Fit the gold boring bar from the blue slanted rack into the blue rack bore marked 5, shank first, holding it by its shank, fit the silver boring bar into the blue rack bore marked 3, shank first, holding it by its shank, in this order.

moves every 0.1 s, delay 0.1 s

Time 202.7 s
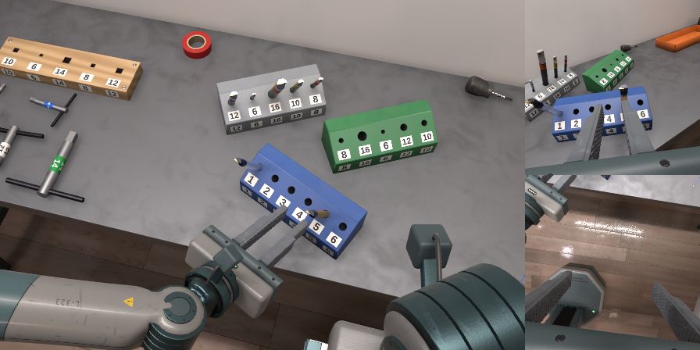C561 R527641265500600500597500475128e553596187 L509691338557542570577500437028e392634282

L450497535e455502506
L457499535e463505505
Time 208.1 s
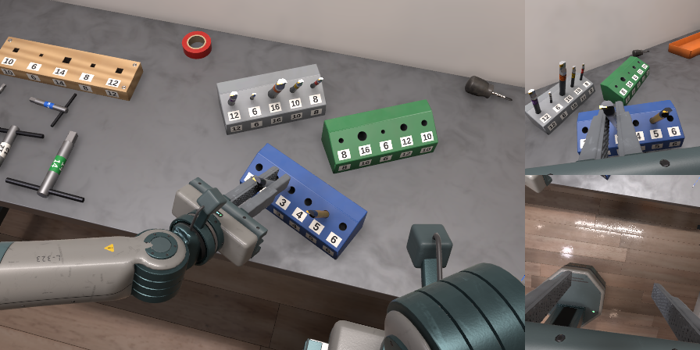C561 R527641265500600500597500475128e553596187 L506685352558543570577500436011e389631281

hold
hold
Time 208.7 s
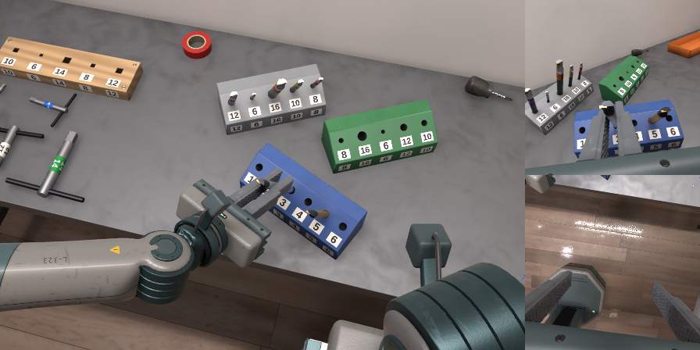C561 R527641265500600500597500475128e553596187 L507686353558542570577500436011e390632281

L501503500
L501504501
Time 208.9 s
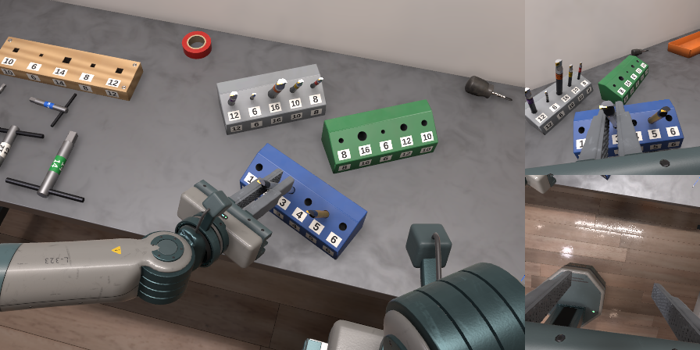C561 R527641265500600500597500475128e553596186 L507687353558542570577500436011e390633282

L501505502
L501505502
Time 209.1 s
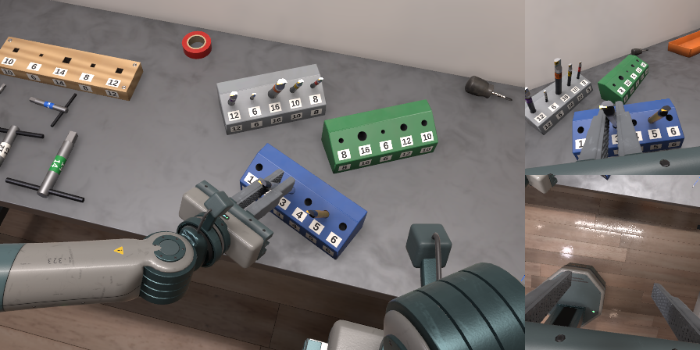C561 R527641265500600500597500475128e553596186 L508688353558542570577500436011e391633282

L501505502
L502505502
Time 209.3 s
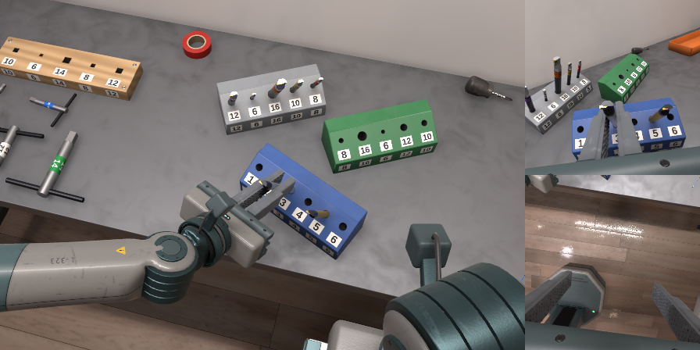C561 R527641265500600500597500475128e553596187 L508689353558543570577500436011e391634282

L501505502
L501504501
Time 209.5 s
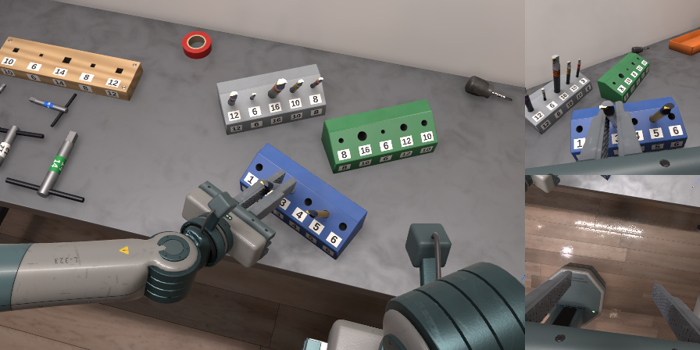C561 R527641265500600500597500475128e553596187 L509690354558543570577500436011e392635282

L501504501
L502505502
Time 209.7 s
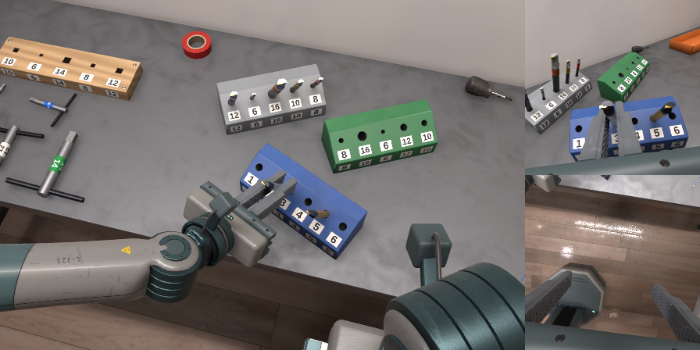C561 R527641265500600500597500475128e553596187 L509691354558543570577500436011e392636283

L502505502
L502505502
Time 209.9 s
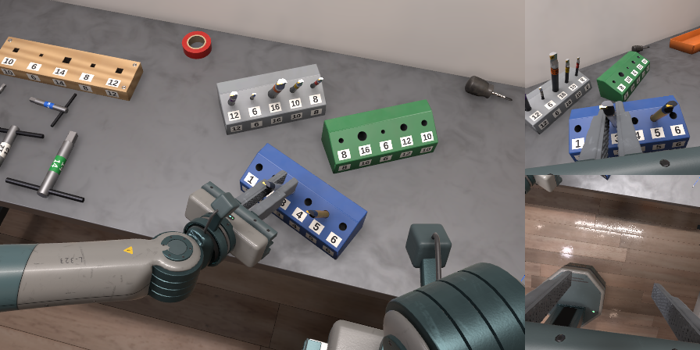C561 R527641265500600500597500475128e553596187 L509692355558542570577500436011e393637283

L501504501
L501504501
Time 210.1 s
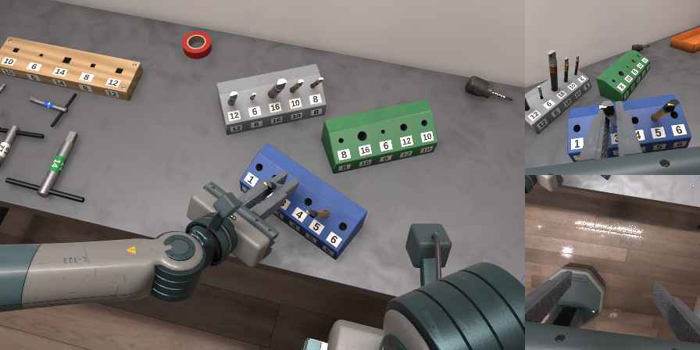C561 R527641265500600500597500475128e553596186 L510693355557543570577500436011e393638283

L501505502
L502505502
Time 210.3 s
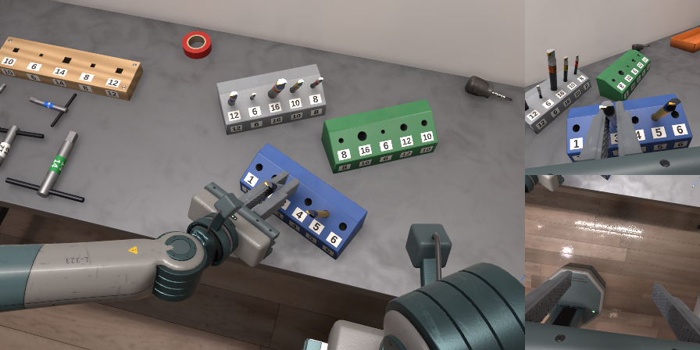C561 R527641265500600500597500475128e553596186 L510694356558542570577500436011e393639284

L502505502e506506501
L502504501e506504500
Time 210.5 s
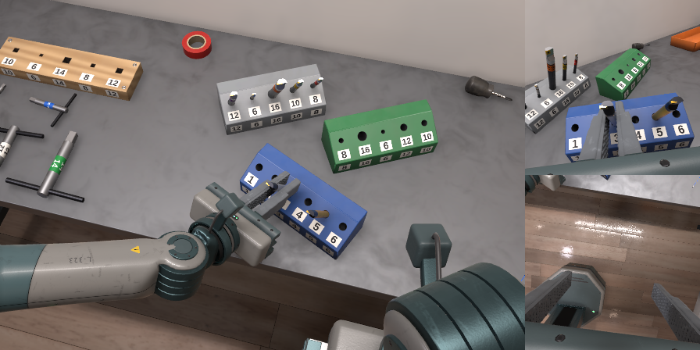C561 R527641265500600500597500475128e553596186 L510696356558543570577500436011e394641284

L501504501
L501504501
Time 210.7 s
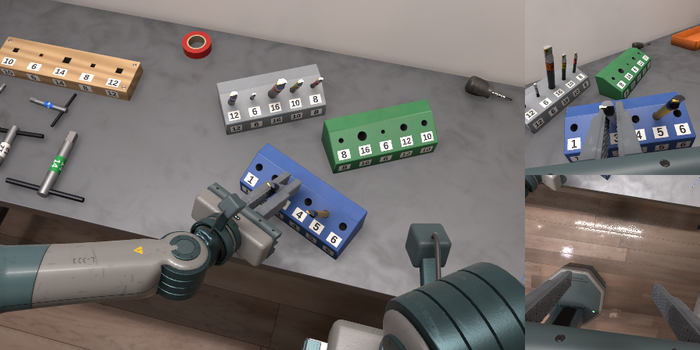C561 R527641265500600500597500475128e553596186 L511697357558542570577500436011e395641284

L501505502
L502505502
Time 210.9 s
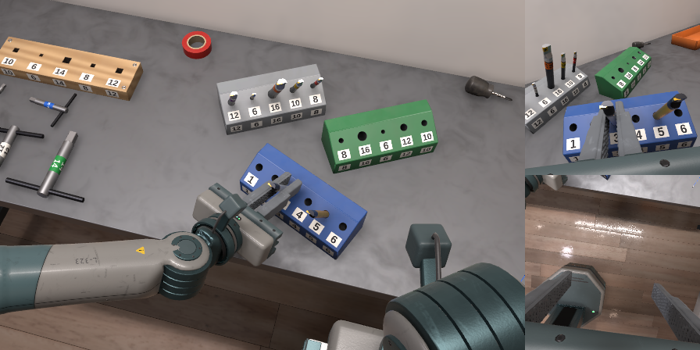C561 R527641265500600500597500475128e553596186 L511698357558542570577500436011e395642284

L501503501
L500501500
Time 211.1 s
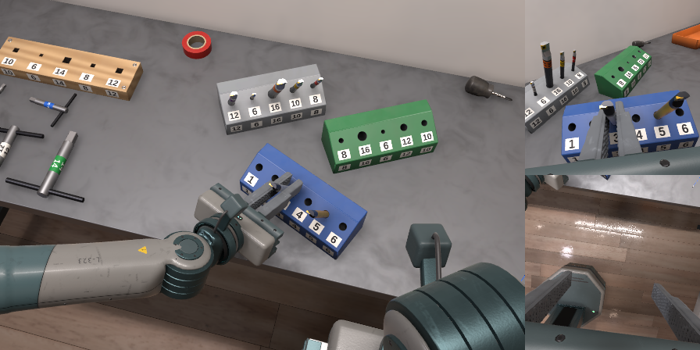C561 R527641265500600500597500475128e553596186 L512699358558543570577500436011e396643284

hold
hold
L499499499500500499517
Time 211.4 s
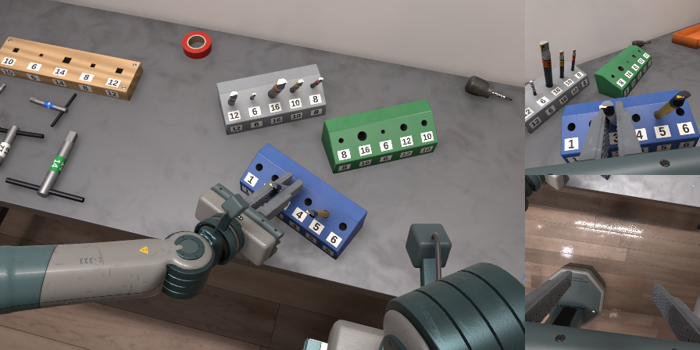C561 R527641265500600500597500475128e553596186 L512699358557542570577500436011e396643284

hold
hold
